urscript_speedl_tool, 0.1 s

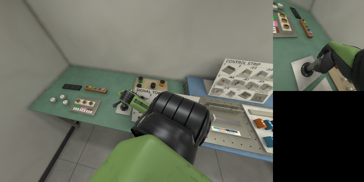R -110 630 360, 0 100 0, -43 0 90, 15, tips 14 26 124, 17 68 124, 6 45 69, -10 42 62. Base. Head -52 54. Camera 753, 0 81 59, 100 0 0

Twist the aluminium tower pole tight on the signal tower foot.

speedl(in_tool([0.000, 0.000, 0.000, 0.00, 0.00, 0.00]), a=5)
rq_move(236)
set_thumb([-0.034, 0.030, 0.001])
set_index([0.032, -0.026, 0.001])
set_middle([0.000, 0.000, 0.000])
set_ring([0.000, 0.000, 0.000])
set_base([0.000, 0.000, 0.00])
set_head([0.00, 0.00])
